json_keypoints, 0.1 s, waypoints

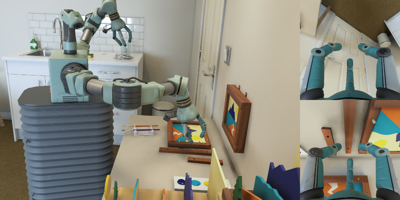R 532 -405 78, 32 -8 -94, 68 71 17, 48, tips 0 -32 147, 28 16 147, -28 16 147. L 333 280 392, 40 8 -91, -70 67 -24, 47, tips 0 32 147, 27 -16 146, -27 -16 146. Base. Camera 79 -1412 593, 23 92 -31, 97 -23 4
{"right": {"points": [492.8, -395.8, 191.3, 508.3, -429.5, 72.2, 554.9, -381.4, 84.0], "thumb": [0.0, -32.1, 146.6], "index": [27.7, 16.0, 146.6], "middle": [-27.6, 16.3, 146.6]}, "left": {"points": [285.2, 269.5, 501.8, 309.0, 302.0, 383.9, 356.4, 257.1, 400.3], "thumb": [0.0, 31.7, 146.6], "index": [27.3, -15.9, 146.5], "middle": [-27.3, -15.9, 146.5]}, "base": [0.0, 0.0, 0.000]}

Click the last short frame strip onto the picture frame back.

{"right": {"points": [522.9, -438.7, 188.0, 525.9, -472.5, 67.9, 562.9, -414.8, 72.2], "thumb": [0.0, -32.8, 146.5], "index": [28.2, 16.2, 147.1], "middle": [-27.8, 16.2, 146.6]}, "left": {"points": [285.5, 271.1, 501.8, 309.0, 302.5, 383.6, 356.4, 257.9, 400.2], "thumb": [0.0, 32.7, 146.1], "index": [27.2, -16.2, 147.0], "middle": [-27.3, -16.2, 147.0]}, "base": [0.0, 0.5, 0.000]}
